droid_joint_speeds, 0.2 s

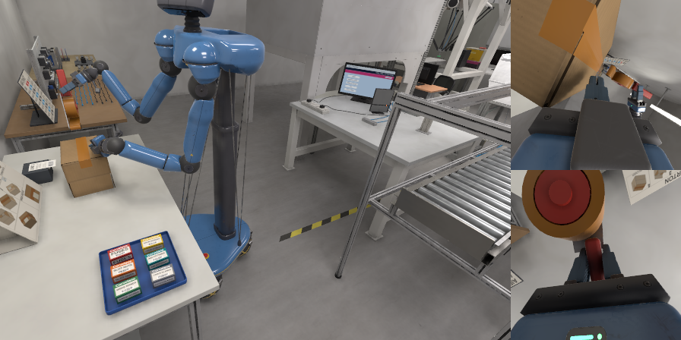R joints 42 29 118 42 -93 -4, 584 -469 410, 89 10 -45, 5 95 31, 26. L joints -25 6 107 46 -57 58, 515 -138 226, 40 -86 -32, 34 -19 92, 2. Torso joints 682. Base. Camera 474 1246 870, -46 -71 -53, -86 51 6

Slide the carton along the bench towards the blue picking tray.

[0.43, 0.15, -0.90, 0.20, 0.39, 0.36, 1.00, -0.31, 0.61, -0.15, -1.03, -0.86, 2.05, 0.60, 0.000, 0.000, 0.000, 0.00]
